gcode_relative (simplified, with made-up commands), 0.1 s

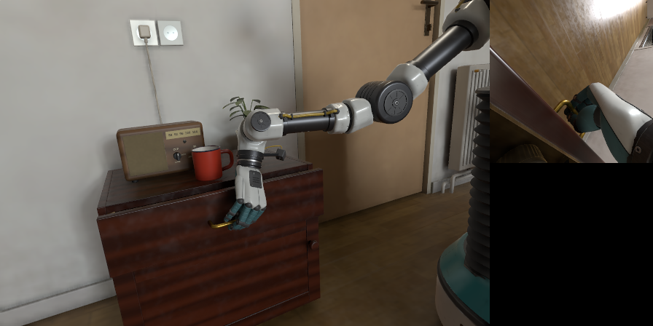R 763 -248 41, 48 -27 -83, -16 91 -39, 0, tips 13 46 121, 22 50 124, 3 50 125, -13 59 123, -27 49 109. Camera 868 351 337, -21 -95 -24, -97 24 -9

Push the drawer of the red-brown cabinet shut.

G91 G1 X0.1 Y-1.2 Z-0.3
